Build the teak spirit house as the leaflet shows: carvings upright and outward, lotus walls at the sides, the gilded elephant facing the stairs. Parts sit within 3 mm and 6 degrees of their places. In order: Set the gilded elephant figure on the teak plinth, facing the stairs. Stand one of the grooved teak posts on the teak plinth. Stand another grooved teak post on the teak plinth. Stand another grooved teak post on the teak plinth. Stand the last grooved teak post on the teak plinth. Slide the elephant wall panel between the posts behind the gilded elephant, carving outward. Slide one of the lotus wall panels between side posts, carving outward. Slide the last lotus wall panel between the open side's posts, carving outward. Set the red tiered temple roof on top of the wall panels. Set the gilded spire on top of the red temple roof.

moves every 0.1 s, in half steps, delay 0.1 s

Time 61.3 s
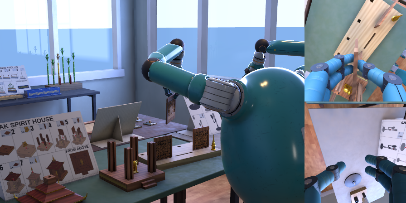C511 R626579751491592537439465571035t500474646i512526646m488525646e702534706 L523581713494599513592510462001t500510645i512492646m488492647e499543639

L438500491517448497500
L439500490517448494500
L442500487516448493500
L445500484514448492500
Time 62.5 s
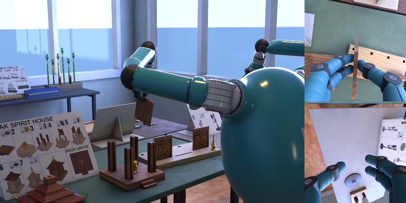C511 R626579751491592537439465571035t500474646i512526646m488525646e702534706 L485580699488595528563486576001t500510645i512492646m488492647e480547612

L462500456500448483500
L465498453497448483500
L468500450496450482500
L468500448494448483500
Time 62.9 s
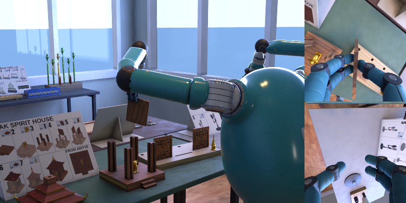C511 R626579751491592537439465571035t500474646i512526646m488525646e702534706 L478580690490597524531480593001t500510645i512492646m488492647e478548606

L472500446492448483500
L472500446490448484500
L472502446490448487500
L473504445490448487500
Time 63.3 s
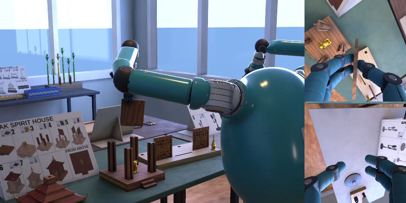C511 R626579751491592537439465571035t500474646i512526646m488525646e702534706 L472580678495599516490484598001t500510645i512492646m488492647e476547599

L473506445490448487500
L472508446489450489500
L472514449487452490500e497492472
L479522459489462494500e499488473
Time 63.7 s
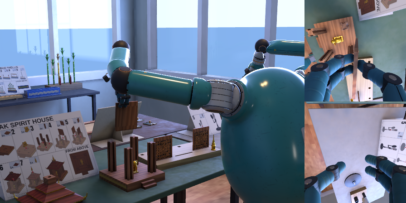C511 R626579751491592537439465571035t500474646i512526646m488525646e702534706 L466581666500600507452494588001t500510645i512492646m488492647e474547592

L487524473493474496500e499496482
L494516486
L499506496499496499500
hold
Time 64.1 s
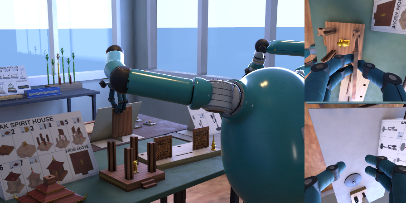C511 R626578751491592537439465571035t500474646i512526646m488525646e702534706 L463586659503600502435501576001t500510645i512492646m488492647e474546587

hold
L501500501500504500500
L501502501500508497500
L501506501
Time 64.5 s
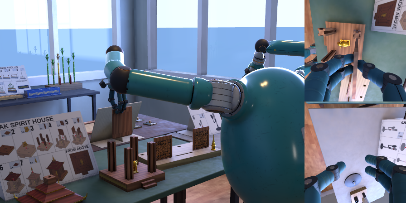C511 R626579751491592537439465571035t500474646i512526646m488525646e702534706 L463586659504600501435502576001t500510645i512492646m488492647e474546588

L500512500
L500514500
L500514500
L500514500
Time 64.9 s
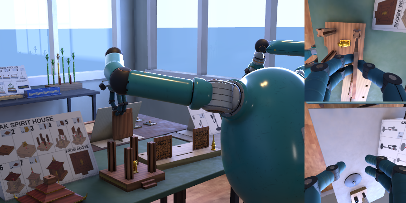C511 R626579751491592537439465571035t500474646i512526646m488525646e702534706 L463588660505600501437502577001t500510645i512492646m488492647e474547588

L500514500
hold
hold
hold
